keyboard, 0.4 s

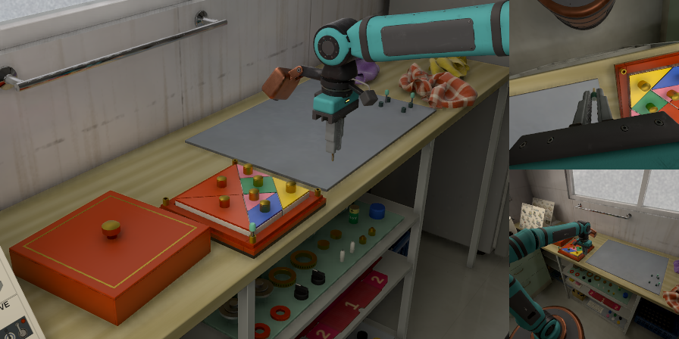R 170 592 1260, 0 100 0, -59 0 -80, 11. Base. Camera 1507, 0 46 89, 100 -1 0

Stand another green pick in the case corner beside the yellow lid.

> a22 f12 s41 x11
